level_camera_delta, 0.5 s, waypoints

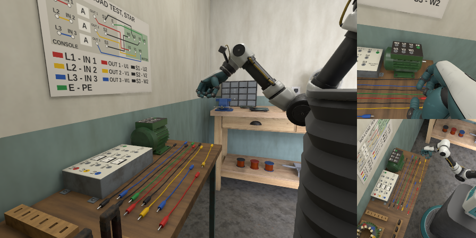R 114 46 771, -28 91 -30, -72 0 69, 7, tips 17 31 106, 18 63 108, 6 43 74, -10 40 66, -22 39 59. Base. Camera 306, 0 17 99, 100 2 0

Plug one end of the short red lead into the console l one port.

R499500498500500500499t500500500i500500500m500500500r500500500l500500500 B491566524
